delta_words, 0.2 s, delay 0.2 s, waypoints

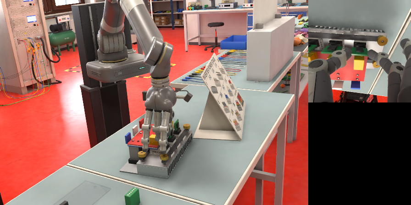R -6 483 1027, -1 100 0, -37 0 -93, 33, tips 0 -30 175, 30 95 176, 0 27 177, -30 95 176. Base. Camera 606, -3 34 94, 100 8 0

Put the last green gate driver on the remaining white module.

R right 0 tipaway 0 open 4t500497500i500500500m500502500r500501500 B500500500
